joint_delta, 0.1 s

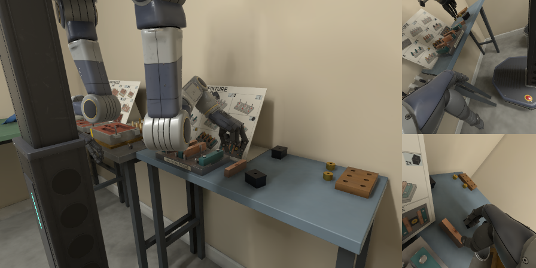R joints 86 1 -119 97 -40 -105 98, 364 -178 910, 2 -7 -100, 30 -95 7, 28, tips 15 25 124, 23 68 126, 7 69 125, -10 40 66, -21 39 60. L joints 78 -13 30 93 24 -115 -151, 53 321 837, 0 0 -100, -70 71 0, 96, tips 15 12 123, 21 -106 124, 4 -106 125, -13 -107 122, -28 -104 102. Torso joints 735. Base. Camera -251 -640 1203, 68 67 -30, 69 -72 -4

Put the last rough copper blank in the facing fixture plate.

R525420549455430502516501t500499500i500500500m500500500r500500500l500500500
